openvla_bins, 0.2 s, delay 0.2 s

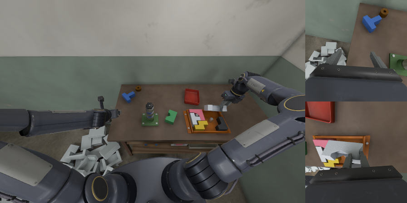R 474 31 726, -11 66 74, 99 1 13, 23. L -259 71 697, -8 -1 100, 99 -9 8, 90. Camera 700, 0 -63 -77

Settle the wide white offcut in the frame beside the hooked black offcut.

128 131 127 157 128 128 50 128 128 128 128 128 128 209
